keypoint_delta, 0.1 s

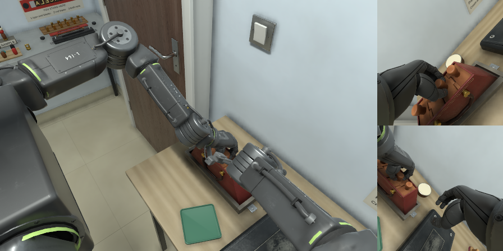R 160 558 347, 0 100 0, 69 0 72, 29, tips 12 18 104, 20 61 106, 5 60 105, -9 34 55, -18 32 50. L 98 642 493, 6 100 6, -89 8 -45, 13, tips 12 -26 104, 20 -52 105, 5 -51 106, -8 -36 47, -18 -35 43. Base. Camera 1550, -2 71 70, 100 3 0

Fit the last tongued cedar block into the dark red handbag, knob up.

R500500500497500497503500503t500501500m500500500r500500499l500500499 L500499500492501496507500504t500506500i500494500m500492500r500501501l500500501 B500500500
